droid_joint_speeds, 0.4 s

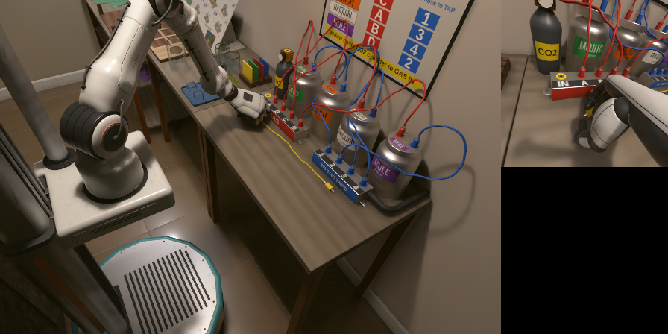R joints -31 45 109 85 -32 -3, 657 265 0, 20 27 -94, 82 -58 1, 13, tips 24 42 154, 24 91 156, 9 62 105, -14 57 94, -30 56 85. Torso joints 595. Base. Camera 69 -696 866, 36 59 -72, 87 -50 2

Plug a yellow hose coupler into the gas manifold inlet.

[0.23, -0.10, 0.21, -1.55, 0.31, 0.65, 0.91, 0.000, 0.000, 0.000, 0.000, 0.000, 0.000, 0.000, 0.000, 0.000, 0.000, 0.000, 0.000, 0.000, 0.000, 0.000, 0.000, 0.000, 0.000, 0.000]
